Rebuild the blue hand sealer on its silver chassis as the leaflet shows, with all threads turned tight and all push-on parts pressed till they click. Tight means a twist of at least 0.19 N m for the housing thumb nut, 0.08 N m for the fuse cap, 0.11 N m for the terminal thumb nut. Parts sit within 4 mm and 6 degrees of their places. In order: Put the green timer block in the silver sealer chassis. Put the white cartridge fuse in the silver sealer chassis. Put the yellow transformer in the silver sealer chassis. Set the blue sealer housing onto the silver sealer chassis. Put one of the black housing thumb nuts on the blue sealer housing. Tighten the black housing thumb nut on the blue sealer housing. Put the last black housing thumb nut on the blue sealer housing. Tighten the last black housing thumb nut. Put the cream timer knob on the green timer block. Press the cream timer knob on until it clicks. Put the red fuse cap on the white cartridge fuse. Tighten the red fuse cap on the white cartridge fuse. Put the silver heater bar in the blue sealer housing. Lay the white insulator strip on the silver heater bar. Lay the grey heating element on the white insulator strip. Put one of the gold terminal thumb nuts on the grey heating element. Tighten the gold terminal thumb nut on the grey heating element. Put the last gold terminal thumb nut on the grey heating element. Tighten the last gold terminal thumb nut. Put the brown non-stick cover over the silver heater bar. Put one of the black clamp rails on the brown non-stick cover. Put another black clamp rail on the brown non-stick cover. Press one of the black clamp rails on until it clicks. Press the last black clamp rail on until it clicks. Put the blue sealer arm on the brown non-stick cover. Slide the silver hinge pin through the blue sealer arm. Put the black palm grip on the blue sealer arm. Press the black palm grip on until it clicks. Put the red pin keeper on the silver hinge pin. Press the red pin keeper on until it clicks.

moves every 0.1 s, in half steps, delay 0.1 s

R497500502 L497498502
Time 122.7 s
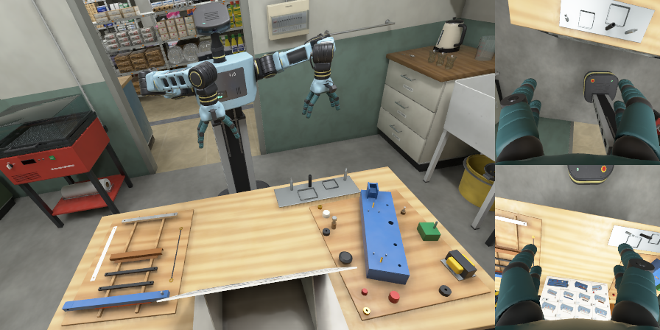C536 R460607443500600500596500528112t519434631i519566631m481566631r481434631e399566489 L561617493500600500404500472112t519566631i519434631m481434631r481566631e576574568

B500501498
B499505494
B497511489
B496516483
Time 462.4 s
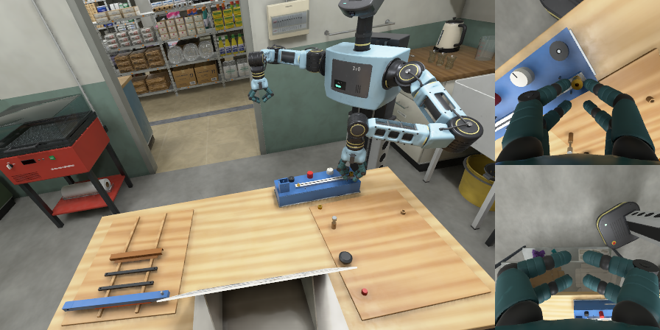C536 R500632563500600500599500510013t519485609i519514609m481515609r481485609e526592633 L580666443500600500590500456017t519516631i519483631m481484631r481516631e654621426

L488498511500594500500t500496499i500506498m500505498r500495498
L486500518500634500500t500492497i500512495m500511496r500489496
L487500522500654500500t500490496i500516494m500514494r500486494
L491498524501662502500i500513494
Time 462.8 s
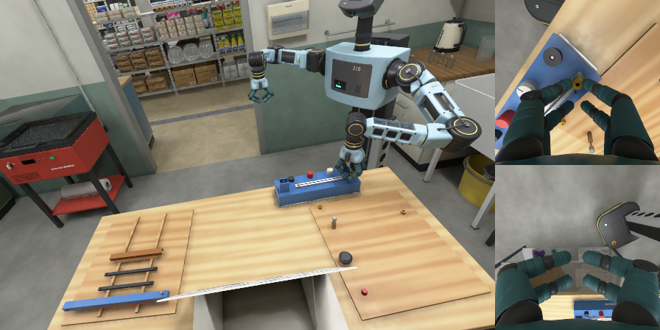C536 R500632563500600500599500510013t519485609i519514609m481515609r481485609e526592633 L579666444500600500568500427011t519514631i519486630m481489629r481511629e652621426

L498498527501664502500t499490496i500514495m500507497r500492497
L503498528500666500500
L508498527500666500500
L514498525500666500500
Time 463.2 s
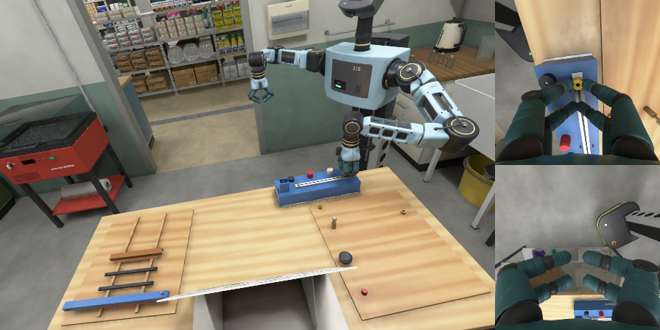C536 R500632563500600500599500510013t519485609i519514609m481515609r481485609e526592633 L578666448500600500488500401010t519513630i519487630m481494627r481506628e651620425

L518498521500664500500
L522498516500664500500
L524498512500664500500
L528500507500666500500
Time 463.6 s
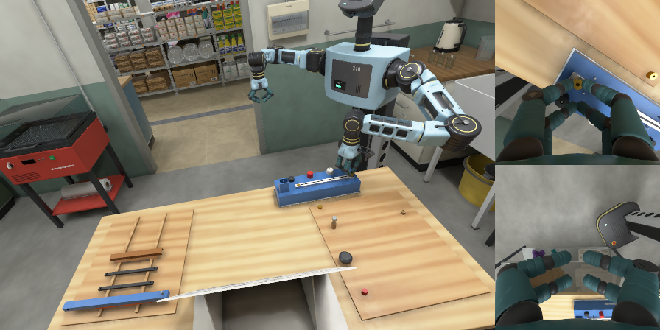C536 R500632563500600500599500510013t519485609i519514609m481515609r481485609e526592633 L580666451500600500415500447010t518513630i519487631m481494628r481506628e652618425

L527498502500666500500
L526498495500666500500
L526498491500660500500
L518498491500622500500
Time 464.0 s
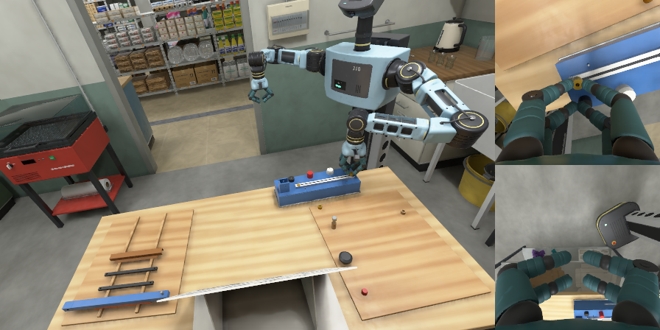C536 R500632563500600500599500510013t519485609i519514609m481515609r481485609e526592633 L584666451500600500405500532010t518513630i519487631m481494628r481506628e655615424

hold
L506500498500532500500
hold
hold
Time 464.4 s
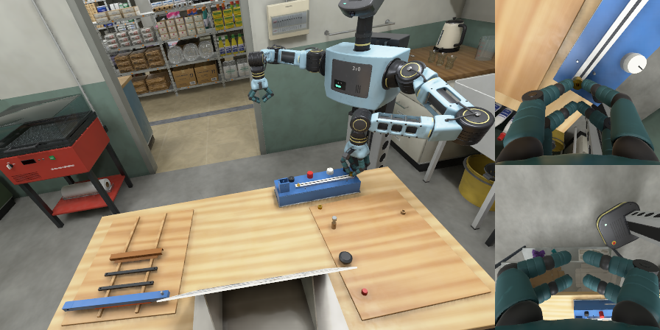C536 R500632563500600500599500510013t519485609i519514609m481515609r481485609e526592633 L586666450500600500434500575010t518513630i519487631m481494628r481506628e658613424

hold
L502498503500494500500t500492497i499512495m500506498r500495498
L501498504500480500500t500497499i500505498m500502499r500498499
L494498509500440500500t500501500i500499500m500499500r500501500
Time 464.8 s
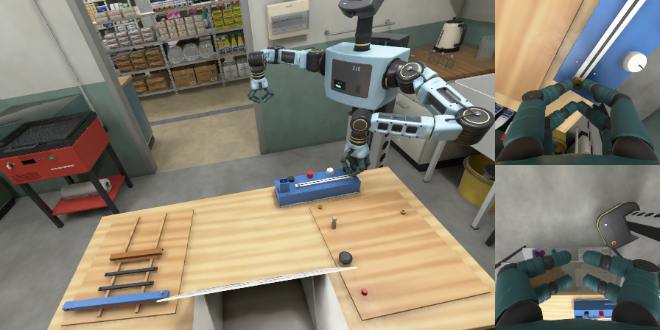C536 R500632563500600500599500510013t519485609i519514609m481515609r481485609e526592633 L586666450500600500434500575010t518513630i519487631m481494628r481506628e658612424

L488498511500396500500t500503500i500497500m500497500r500503500
L481500512500360500500t500503500i500497500m500496500r500503500
L479500508500342500500m500497500r500503500e471518502
L475500504500336500500
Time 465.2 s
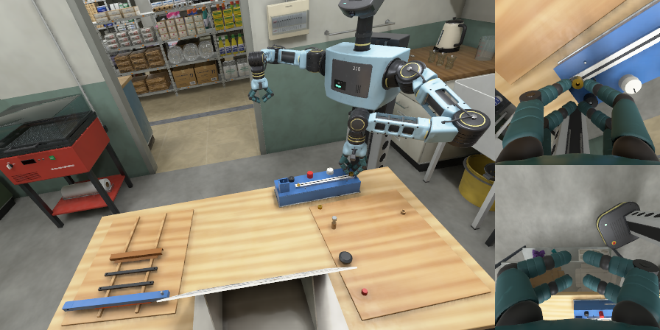C536 R500632563500600500599500510013t519485609i519514609m481515609r481485609e526592633 L584666451500600500405500532017t518516631i519484631m481490628r481509628e656615424

L475498496500336500500t500501500i500498500m500496501r500505501
L477498492500334500500t500501500m500494502r500507502
L480500487500334500500t500501500m500494502r500507502
L484500482500334500500m500495502r500505502
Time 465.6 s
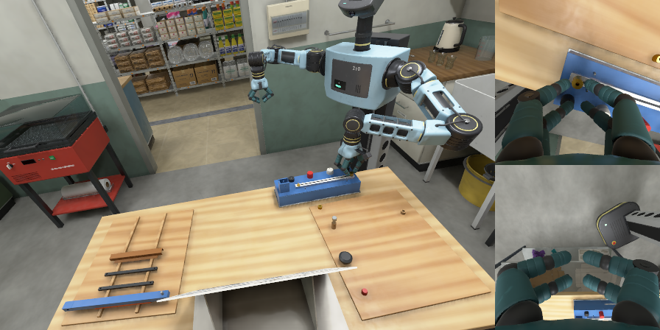C536 R500632563500600500599500510013t519485609i519514609m481515609r481485609e526592633 L580666451500600501415500447020t518517631i519482631m481486629r481514629e652617425

L489500478500334500500t500501500
L494498475500334500500r500502501
L499500476500334500500
L505500474499334498500
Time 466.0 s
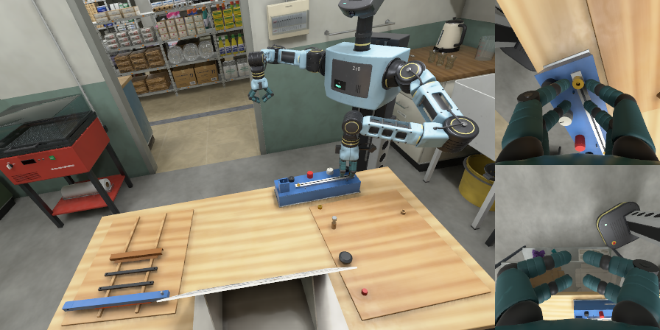C536 R500632563500600500599500510013t519485609i519514609m481515609r481485609e526592633 L578666448500600501488501401021t518518631i519482631m481482631r481518631e650620425

L509500476499344498500
L510500483499384498500
L506498491498432501500
hold
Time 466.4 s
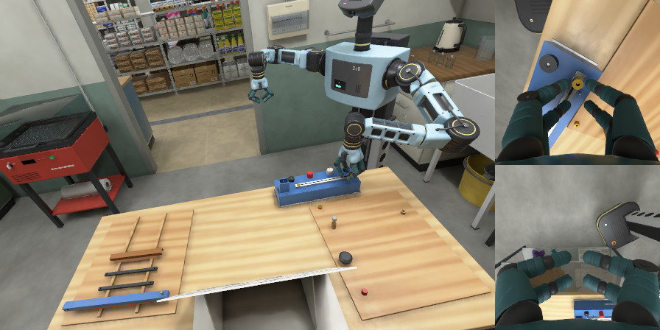C536 R500632563500600500599500510013t519485609i519514609m481515609r481485609e526592633 L578666444500600500561500421021t518519631i519482631m481482631r481518631e652621426

L503498500
L503500500500498500500
hold
Lt500496500i500505500m500504500r500495500
hold
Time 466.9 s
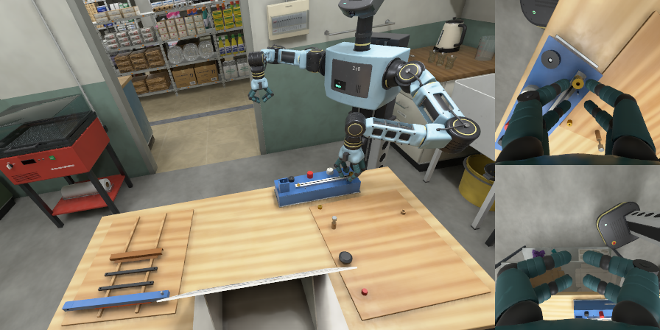C536 R500632563500600500599500510013t519485609i519514609m481515609r481485609e526592633 L579666444500600500567500426021t518519631i519482631m481482631r481518631e652621426

L501500502500510500500t500496500i500505500m500504500
L499500508500550500500t500499500i500503499r500497499
L496500515500598500500t500496498i500508497m500507497r500492497
L496500521500638500500t500492497i500513495m500513495r500487495
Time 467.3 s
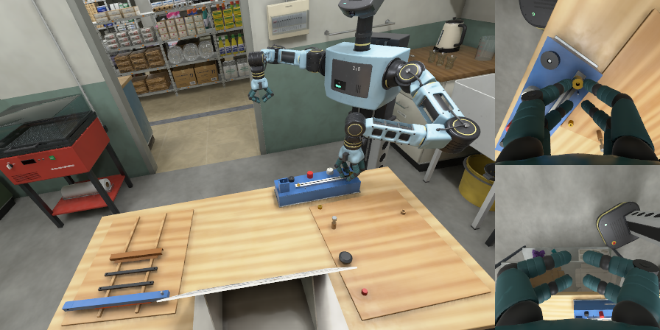C536 R500632563500600500599500510013t519485609i519514609m481515609r481485609e526592633 L578666444500600500562500422013t518515631i519486631m481486631r481513631e652621426

L496500525500656500500t500490496i500515493m500514494r500486494
L502498526500662500500i500515494
L508498527500664500500i500515493
L515498524500666500500i500515494
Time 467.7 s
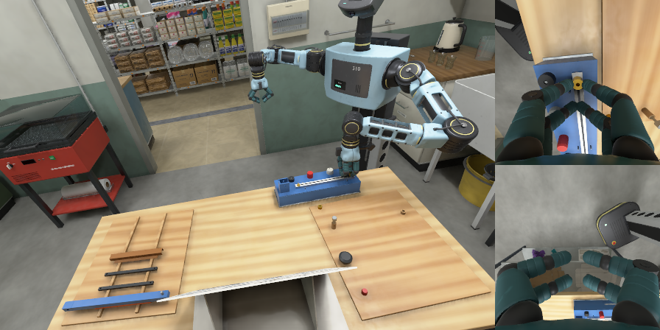C536 R500632563500600500599500510013t519485609i519514609m481515609r481485609e526592633 L578667447500600500491500400010t519513630i519487630m481494628r481506628e650621426

L518498521500666500500
L522498516500666500500
L524498512500666500500
L528498507500666500500
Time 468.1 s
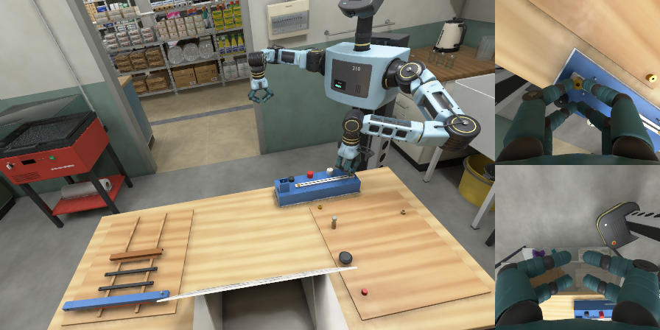C536 R500632563500600500599500510013t519485609i519514609m481515609r481485609e526592633 L580667451500600500417500444010t519513630i519487631m481494628r481506628e651618425

L528498501500666500500
L526498495500666500500
L524498489500666500500
L521498484500666500500
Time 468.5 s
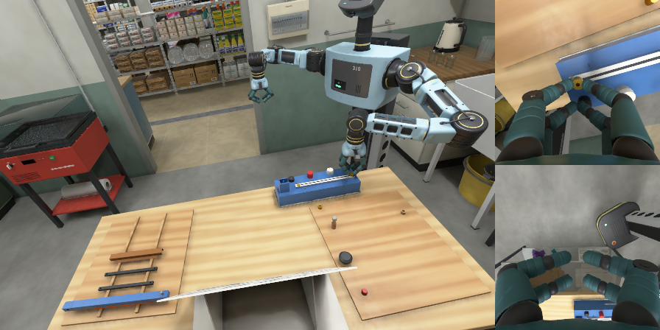C536 R500632563500600500599500510013t519485609i519514609m481515609r481485609e526592633 L584667451500600500405500530010t519513630i519487631m481494628r481506628e655615424

L518500481500656500500
L512500486500616500500
L507498492500568500500
L503498498
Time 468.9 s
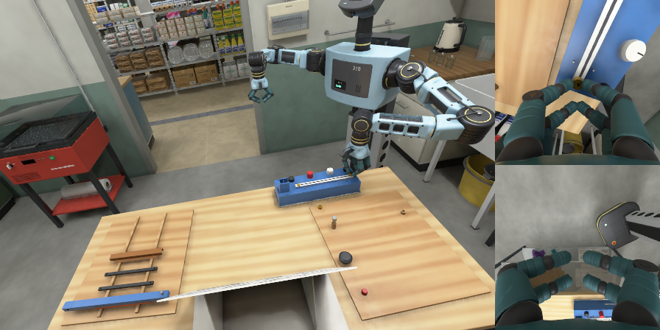C536 R500632563500600500599500510013t519485609i519514609m481515609r481485609e526592633 L586667449500600500457500590010t519513630i519487631m481494628r481506628e659612424

hold
hold
hold
L501498502500494500500t500493498i500512495m500506497r500494497
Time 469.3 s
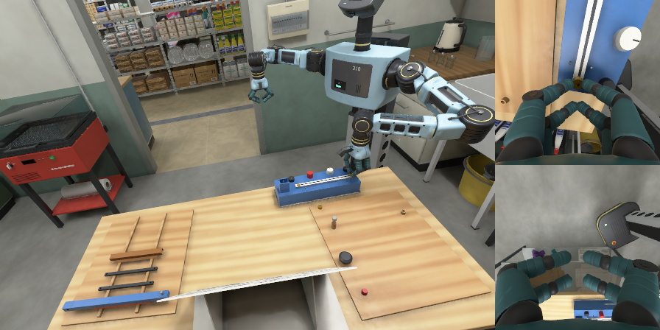C536 R500632563500600500599500510013t519485609i519514609m481515609r481485609e526592633 L587667448500600500469500595010t519513630i519487631m481494628r481506628e659611424

L501498504500482500500t500498499i500504498m500502499r500498499
L497498510500440500500t500501500i500499500m500499500r500501500e490498497
L494500515500396500500t500503500i500497500m500497500r500503500e484506499
L488500517500362500500t500503500i500497500m500497500r500503500
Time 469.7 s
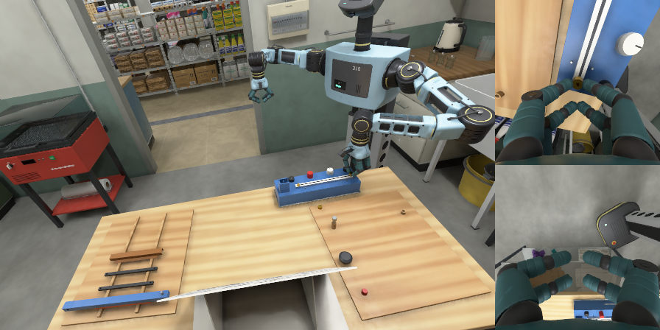C536 R500632563500600500599500510013t519485609i519514609m481515609r481485609e526592633 L586666449500600500455500589013t518515630i519486631m481492628r481507628e659611424

L483500518500346500500
L480500513500340500500t500500499
L477498510500338500500t500501500i500498500m500495501r500506501
L477500502500336500500t500501501m500493502r500507502
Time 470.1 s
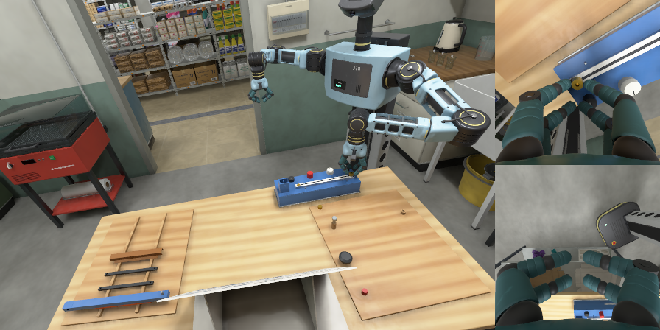C536 R500632563500600500599500510013t519485609i519514609m481515609r481485609e526592633 L583666451500600500404500529017t518516630i519483631m481490628r481509628e655614424

L478500497500336500500m500493502r500507502
L478500491500336500500t500501501m500495502r500505502
L480498487500338500500
L484500482500338500500m500498501r500502501
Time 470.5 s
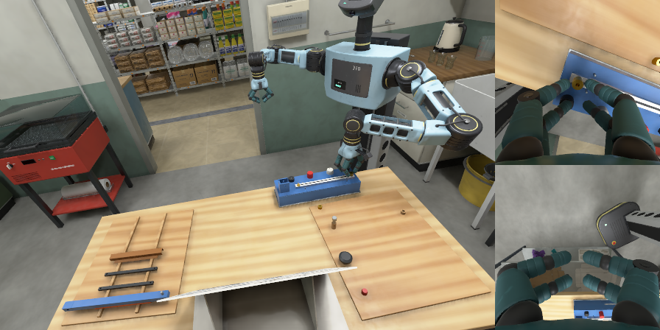C536 R500632563500600500599500510013t519485609i519514609m481515609r481485609e526592633 L580667451500600500417500444020t518518631i519482631m481483630r481517631e652618425

L489500478499338498500
L495500476499336498500r500501500
L499498476499336498500
L505498476500336500500
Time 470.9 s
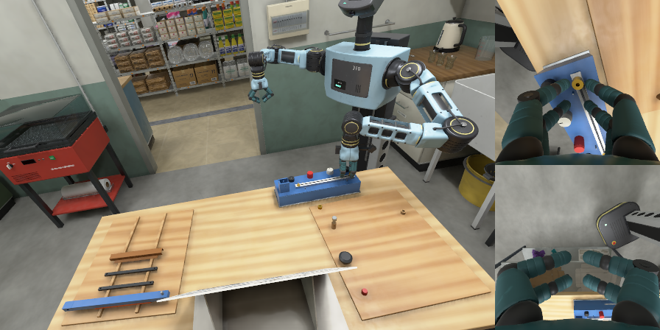C536 R500632563500600500599500510013t519485609i519514609m481515609r481485609e526592633 L578667447501600500489501401021t518518631i519482631m481482631r481518631e650620426

L509498478498344501500
L508500484498386501500
L507500490500434500500
L505500496500472500500
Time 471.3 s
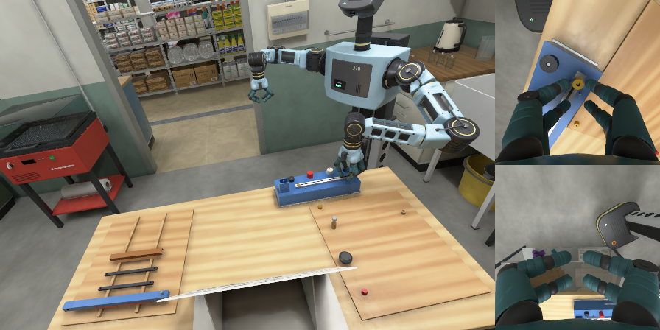C536 R500632563500600500599500510013t519485609i519514609m481515609r481485609e526592633 L578666444500600500561500421021t518518631i519482631m481482631r481518631e652622426

hold
hold
hold
Lt500495500i500505500m500505500r500495500
L500498500500510500500
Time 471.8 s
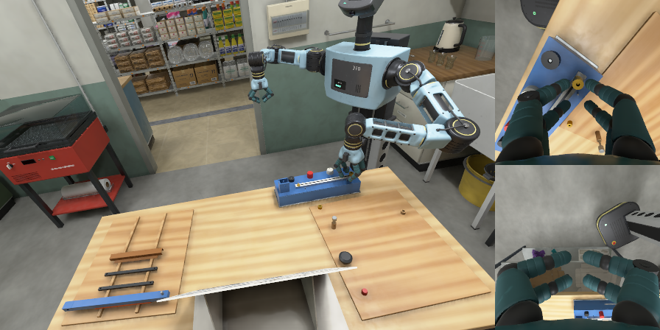C536 R500632563500600500599500510013t519485609i519514609m481515609r481485609e526592633 L579667444500600500567500426021t518518631i519482631m481482631r481518631e653622427

L498498507500550500500r500495500
L494498515500598500500t500497499i500504499m500504499r500496499
L494500522498636501500t500494497i500510496m500508496r500492496
L496498525498656501500t500491495i500515493m500513493r500487493
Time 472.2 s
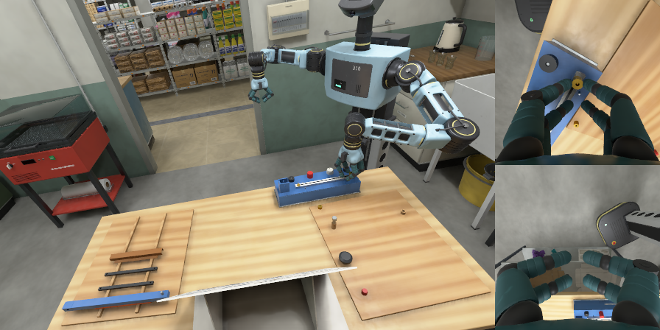C536 R500632563500600500599500510013t519485609i519514609m481515609r481485609e526592633 L578666445500600500551500414013t518514631i519485631m481487631r481513631e652622426

L502498526500664500500m500511495r500489495
L506498525500666500500t500490497i500515494m500509497r500491497
L512498523500666500500t500490497
L518498521500666500500r500493497
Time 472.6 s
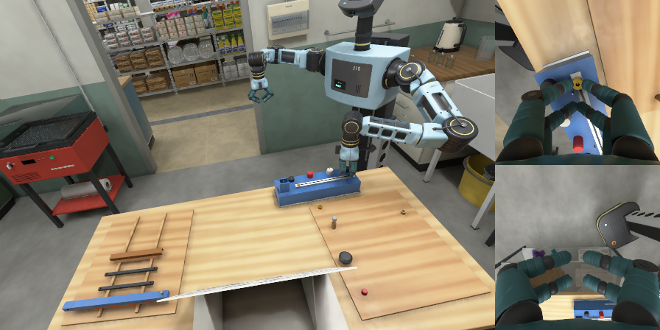C536 R500632563500600500599500510013t519485609i519514609m481515609r481485609e526592633 L578667448500600500469500405010t519513630i519487630m481494627r481506627e650620426

L522498516500666500500
L527498512500664500500t500492497i500514494m500506497r500494497
L528498507500664500500t500493497i500512495m500504498r500496498
L528498501500664500500t500494498i500511496r500497499
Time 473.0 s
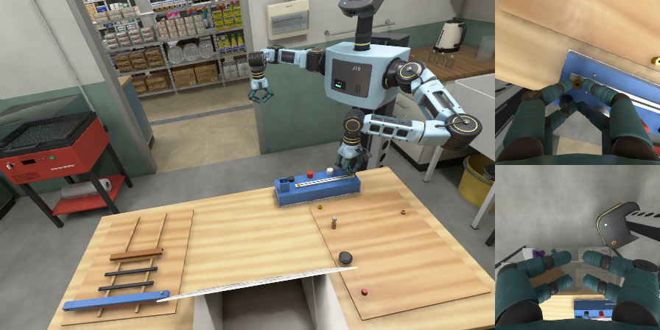C536 R500632563500600500599500510013t519485609i519514609m481515609r481485609e526592633 L580667451500600500407500464010t519512630i519487631m481494628r481506628e652618425

L526498495502666499500i500510496m500503499r500498499
L524498489502666499500t500494498m500502499
L522498483500666500500t500495498r500498499
L518498481500658500500i500509496m500501499r500498499
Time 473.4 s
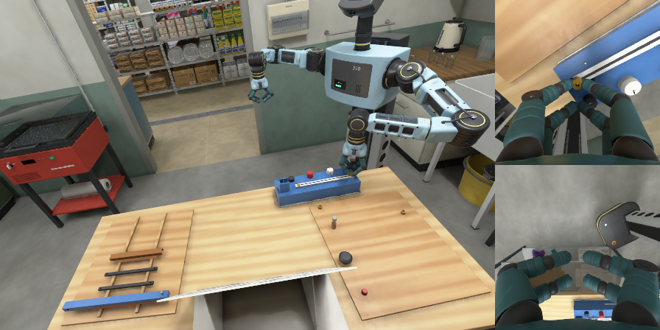C536 R500632563500600500599500510013t519485609i519514609m481515609r481485609e526592633 L584667451500600500413500550010t519513631i519486631m481494628r481507628e656614424

L514500485500616500500r500499499
L507500490500568500500m500502499r500498499
Lt500493498i500511496m500504499r500496499
L502498499t500491497i500513495m500506498r500494498
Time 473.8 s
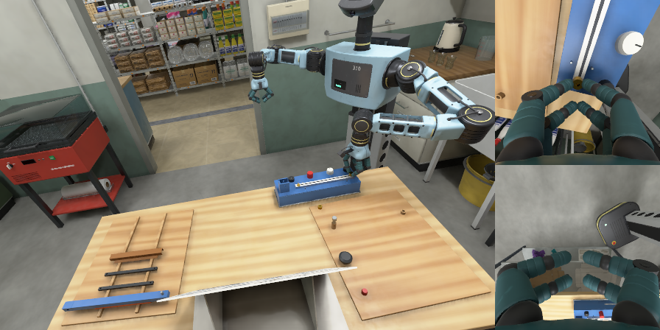C536 R500632563500600500599500510013t519485609i519514609m481515609r481485609e526592633 L587667448500600500465500594011t519513631i519487630m481493628r481507628e659611424

Lm500507497r500494497
Lt500492497i500512495m500505498r500495498
Lt500495498i500508497m500503499r500497499
L501498502500494500500t500498500i500503499m500501500r500499500
L501498504500482500500t500501500i500499500m500499500r500501500
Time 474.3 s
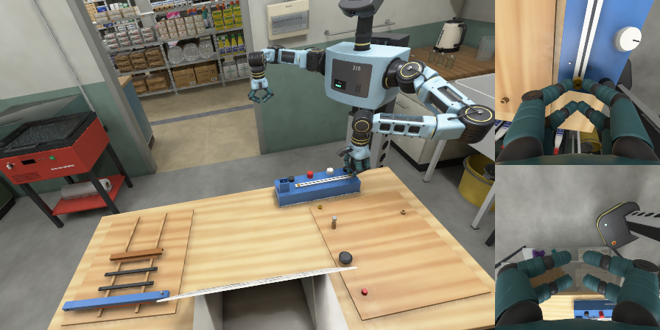C536 R500632563500600500599500510013t519485609i519514609m481515609r481485609e526592633 L587667448500600500469500595010t519513631i519487631m481494628r481506628e659611424

L497498510500442500500t500503500i500497500m500497500r500503500
L494500515500398500500t500504500i500496500m500496500r500504500e486506498
L488500517500362500500m500496500r500504500
L482500516500344500500t500502500m500495501r500505501
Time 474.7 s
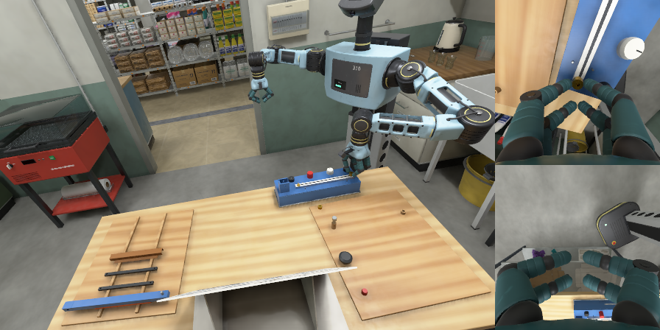C536 R500632563500600500599500510013t519485609i519514609m481515609r481485609e526592633 L586666449500600500448500585016t519516631i519484631m481491629r481509629e658612424

L480498513498338501500m500494502r500506502
L477500510500338500500m500494502r500506502
L477500502500338500500i500499500m500495501r500505501
L478500497500336500500
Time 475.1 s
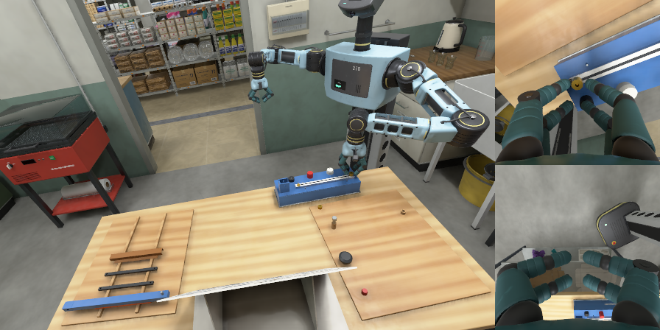C536 R500632563500600500599500510013t519485609i519514609m481515609r481485609e526592633 L583666451500600500402500518020t519518631i519482631m481485630r481515630e654615424

L478500491500336500500
L480500487500336500500
L484500482500336500500
L489500478500336500500
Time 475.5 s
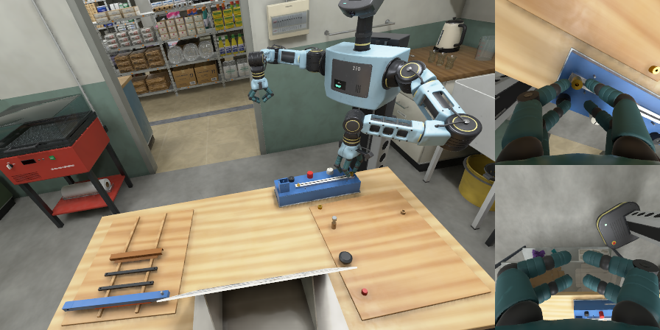C536 R500632563500600500599500510013t519485609i519514609m481515609r481485609e526592633 L579667450500600500423500436021t519518631i519481631m481482631r481518631e651618425

L495498476499336498500
L499498476499338498500
L506498475499338498500
L509500476500346500500
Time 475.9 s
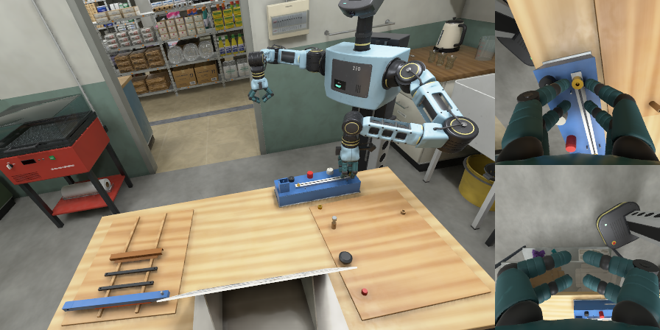C536 R500632563500600500599500510013t519485609i519514609m481515609r481485609e526592633 L577667447500600500501500400021t519518631i519481631m481482631r481518631e651621426

L510500483498386501500
L506500491500432500500
hold
hold
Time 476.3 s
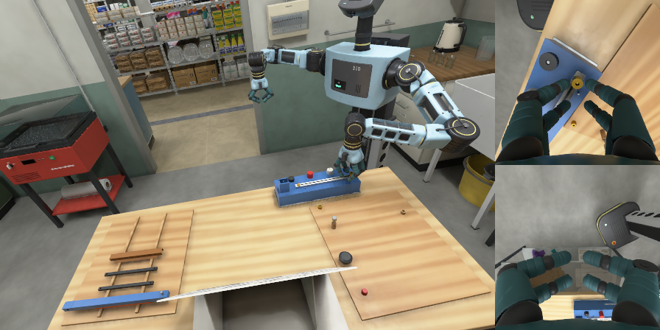C536 R500632563500600500599500510013t519485609i519514609m481515609r481485609e526592633 L578666444500600500564500423021t519518631i519481631m481482631r481518631e652622426

hold
hold
L504500502498502501500t500495500i500505500m500504500r500496500
L504500502498510501500
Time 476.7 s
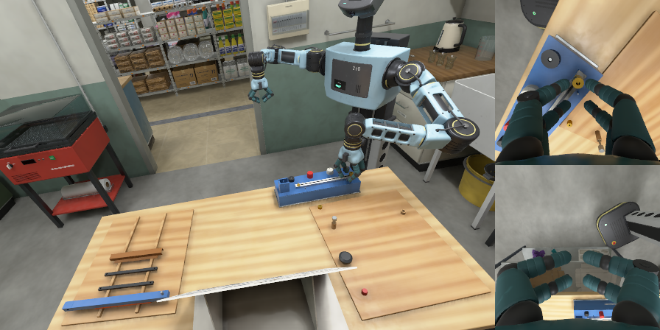C536 R500632563500600500599500510013t519485609i519514609m481515609r481485609e526592633 L578666444500600500567500426021t519518631i519481631m481482631r481518631e652622426

L502500509498550501500
L496500515500598500500t500498499i500502499
L495500524500636500500t500495498i500508497m500506498r500494498
L496498525501656502500t500491496i500514494m500512495r500488495
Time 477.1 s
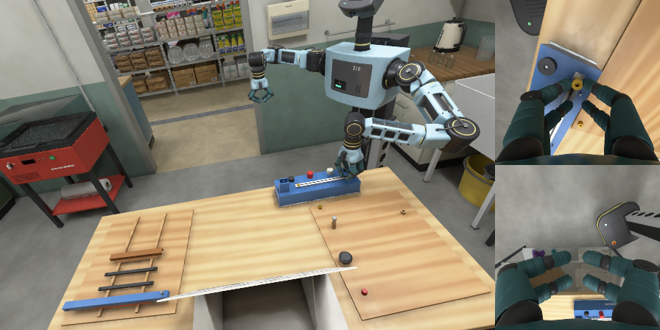C536 R500632563500600500599500510013t519485609i519514609m481515609r481485609e526592633 L578667445500600500542500409013t519514631i519485631m481486631r481514631e652621426

L502498526501662502500t500491496i500514494m500513494r500487494
L508498527501666502500t500489496i500515494m500511495r500489495
L514498525500666500500m500507497r500493497
L518498521500666500500
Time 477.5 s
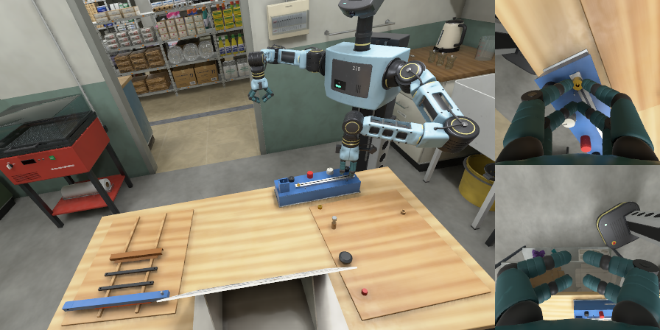C536 R500632563500600500599500510013t519485609i519514609m481515609r481485609e526592633 L578667449499600500459500409010t519513630i519487630m481494627r481506627e651620426

L523498518500666500500
L525498514500664500500
L528498507500666500500
L528498501500666500500
